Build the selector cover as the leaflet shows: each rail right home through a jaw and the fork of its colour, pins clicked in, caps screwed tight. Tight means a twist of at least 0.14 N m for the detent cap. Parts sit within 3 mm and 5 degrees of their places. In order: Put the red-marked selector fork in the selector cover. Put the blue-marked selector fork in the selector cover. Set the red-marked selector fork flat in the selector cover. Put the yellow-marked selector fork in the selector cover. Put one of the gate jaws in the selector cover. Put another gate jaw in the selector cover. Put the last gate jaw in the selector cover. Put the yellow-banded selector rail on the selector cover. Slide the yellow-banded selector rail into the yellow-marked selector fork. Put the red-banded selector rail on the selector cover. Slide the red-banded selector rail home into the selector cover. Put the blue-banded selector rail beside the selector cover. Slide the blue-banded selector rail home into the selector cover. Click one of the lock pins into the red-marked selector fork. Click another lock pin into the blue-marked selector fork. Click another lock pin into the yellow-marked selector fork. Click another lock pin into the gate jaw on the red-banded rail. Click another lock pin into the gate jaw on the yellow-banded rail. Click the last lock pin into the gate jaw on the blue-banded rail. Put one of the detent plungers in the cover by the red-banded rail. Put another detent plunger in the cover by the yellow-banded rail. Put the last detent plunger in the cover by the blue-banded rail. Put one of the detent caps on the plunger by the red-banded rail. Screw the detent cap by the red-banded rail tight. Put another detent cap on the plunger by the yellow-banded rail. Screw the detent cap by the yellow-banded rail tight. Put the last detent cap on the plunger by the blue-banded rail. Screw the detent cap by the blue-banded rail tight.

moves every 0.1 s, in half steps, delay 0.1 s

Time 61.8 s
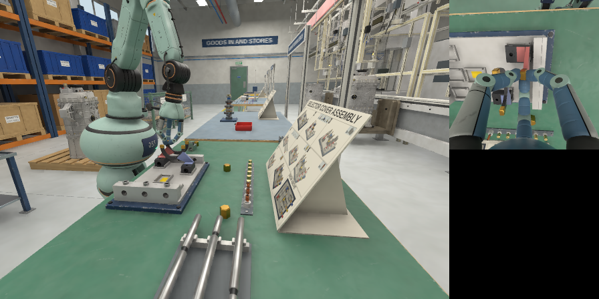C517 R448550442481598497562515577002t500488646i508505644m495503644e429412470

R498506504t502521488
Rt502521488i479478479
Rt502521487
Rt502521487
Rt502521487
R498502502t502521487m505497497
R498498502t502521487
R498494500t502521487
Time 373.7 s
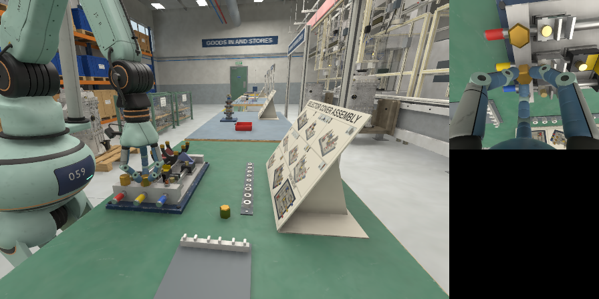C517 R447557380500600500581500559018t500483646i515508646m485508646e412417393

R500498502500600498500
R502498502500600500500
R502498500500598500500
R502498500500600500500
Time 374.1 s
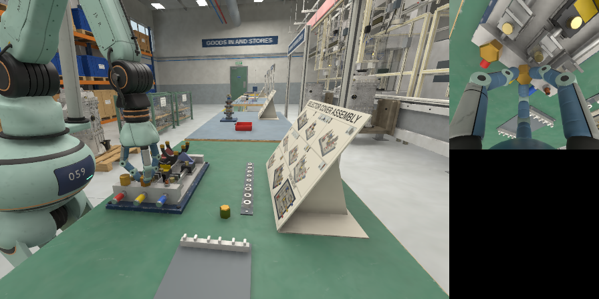C517 R447558380500600500599500489018t500483646i515509646m485508646e412417393

R502498500500602500500
R502498500500596500500
R502498500500578498500i473484481m528485480
R502498500500558498500
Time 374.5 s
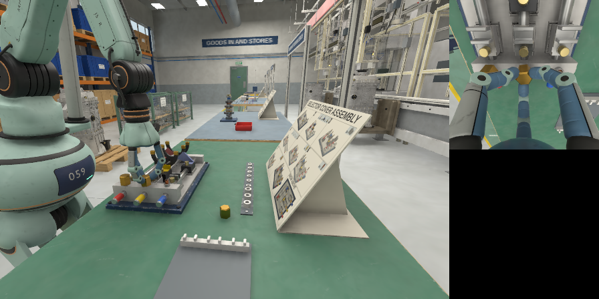C517 R447558380500600500570500428018t500483646i515509645m485508646e412417393

R502498500500548500500
R502498500500546500500
R502498500500546500500
R502498500500546500500
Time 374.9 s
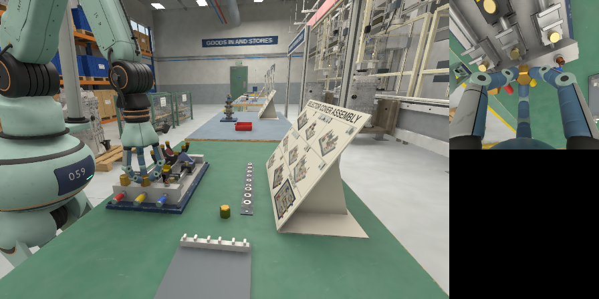C517 R447558380500600500541500409018t500483646i515509646m485508646e412417393

R502498500500548500500
R502498500500548500500
R502498500498546498500i474483481
R502498500498546498500
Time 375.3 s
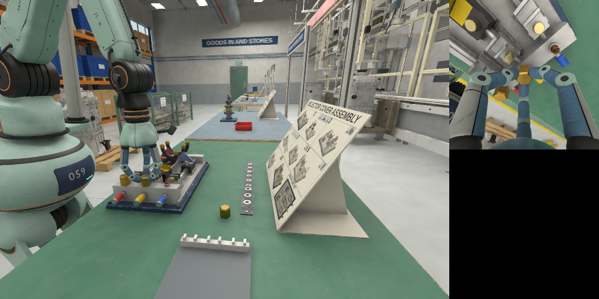C517 R447558380500600500506500400018t500483646i515509645m485508646e412417393

R502498500500546500500
R502498500500546500500
R502498500500546500500
R502498500500546500500
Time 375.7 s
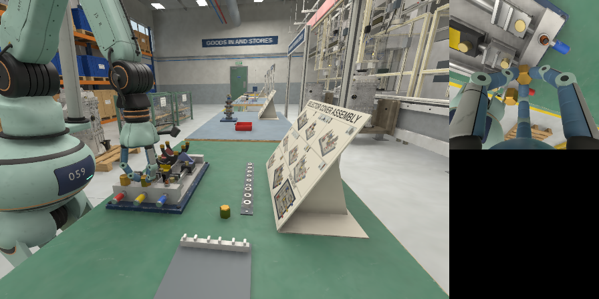C517 R447558380500600500472500404018t500483646i515508646m485508646e412417393

R502498500500546500500
R502498500500546500500
R502498500500546498500
R502498500500546498500
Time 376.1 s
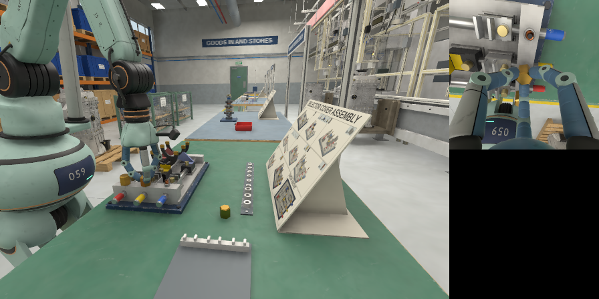C517 R447558380500600500441500419018t500483646i515508646m486509646e412417393

R502498500500546500500
R502498500500544500500
R502498498500534500500
R500500500500498500500i470487480m525481480
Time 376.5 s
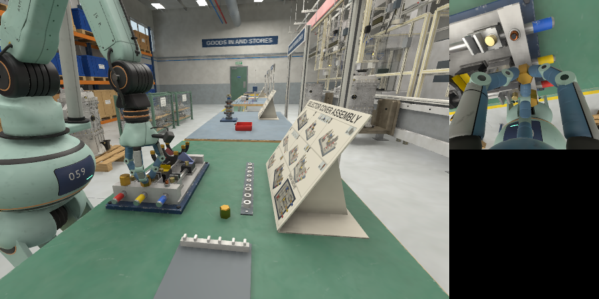C517 R447558380500600500419500441018t500483646i517506646m488511646e412417393

hold
Rm524480480
hold
hold
R500500500500512500500
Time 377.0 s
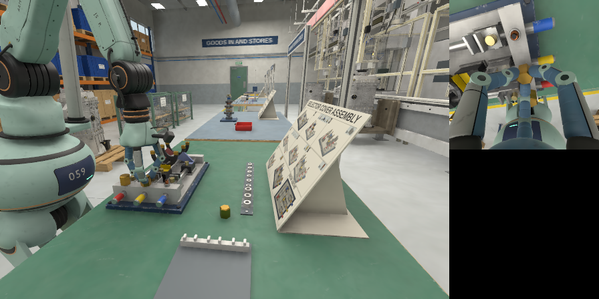C517 R447558380500600500423500436018t500483646i517507646m487510646e412417393

R500500500500522500500
R500500500500526500500i469488480m524479480
R500500500500524500500
R500500500500516500500
